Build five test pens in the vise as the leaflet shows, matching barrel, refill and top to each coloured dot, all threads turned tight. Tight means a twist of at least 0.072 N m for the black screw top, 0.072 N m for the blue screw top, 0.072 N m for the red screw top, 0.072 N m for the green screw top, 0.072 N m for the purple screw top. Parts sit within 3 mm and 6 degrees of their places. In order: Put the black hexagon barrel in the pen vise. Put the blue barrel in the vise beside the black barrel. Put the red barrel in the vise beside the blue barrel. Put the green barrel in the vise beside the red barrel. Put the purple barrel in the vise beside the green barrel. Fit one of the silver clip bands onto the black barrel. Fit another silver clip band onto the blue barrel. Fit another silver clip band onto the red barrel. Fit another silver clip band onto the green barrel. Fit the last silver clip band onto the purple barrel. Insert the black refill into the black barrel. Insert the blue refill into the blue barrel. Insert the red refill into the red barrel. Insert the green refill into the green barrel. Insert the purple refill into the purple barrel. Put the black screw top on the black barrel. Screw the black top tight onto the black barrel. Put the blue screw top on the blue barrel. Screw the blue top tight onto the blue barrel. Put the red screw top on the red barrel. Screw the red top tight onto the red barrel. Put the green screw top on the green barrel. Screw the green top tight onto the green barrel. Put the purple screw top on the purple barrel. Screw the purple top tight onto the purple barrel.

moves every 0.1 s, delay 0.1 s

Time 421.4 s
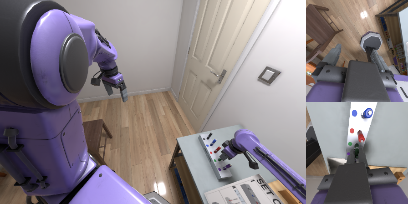C543 R605663301500600500587499548018e622599219 L455586348500600500586500449094e471507269

hold
R500499500
R500498500
R500493500500495500500
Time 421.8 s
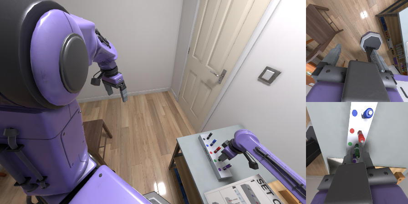C543 R605663301500600500587500549032e622599219 L455586348500600500586500449094e471507269

R500486500500490500500
R500478500500484500500
R500471500500480500500
R498467502500477500500e502491502
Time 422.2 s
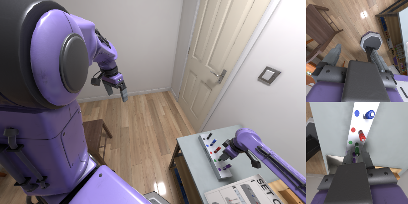C543 R605658301500600500581499559032e623596219 L455586348500600500586500449094e471507269

R497466505499476500500e500491506
R492465511499476500500e497491515
R488464518499476500500e495488521
R484462524500477500500e492489527
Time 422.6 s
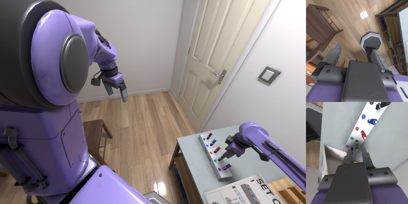C543 R604647303500600500562500579032e623594222 L455587348500600500586500449094e471507270

R483463526500478500500
R485469522500481500500
R488476517500485500500
R493486509
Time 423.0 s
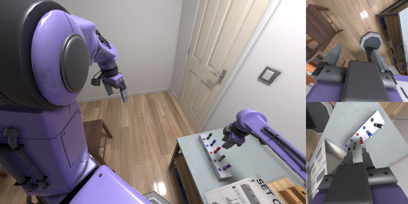C543 R599636311500600500540500591032e620589231 L455587348500600500586500449094e471507269

R497494504500496500500
hold
hold
hold
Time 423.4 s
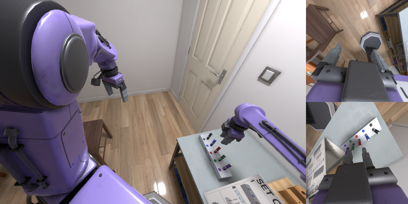C543 R597633313500600500535500594032e619589232 L455587348500600500586500449094e471507269

R500500500
hold
hold
hold
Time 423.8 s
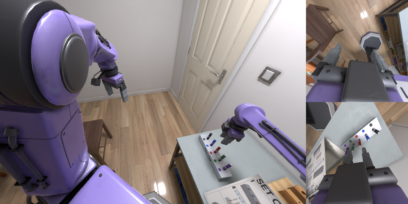C543 R597633313500600500535500594032e619589232 L455587348500600500586500449094e471507269

hold
hold
hold
hold
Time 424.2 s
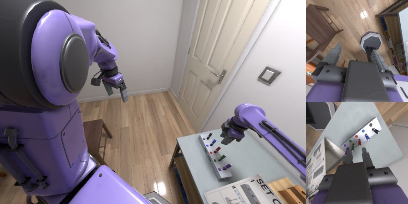C543 R597633313500600500535500594032e619589232 L455587348500600500586500449094e471507269

done
